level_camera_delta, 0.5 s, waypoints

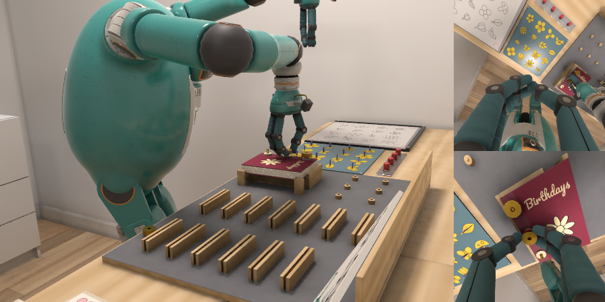R 136 288 1061, 0 100 0, -82 -1 -57, 17, tips 0 -19 146, 12 13 147, -12 16 147. L 229 39 1280, 0 100 0, 1 0 -100, 0, tips 0 5 144, 12 -4 147, -12 -4 147. Base. Camera 375, -1 26 97, 100 5 0

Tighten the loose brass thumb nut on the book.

R502499499499632500483t500511497i500493497m500491498 L500500500t500499499i500503499m500503499 B500500500
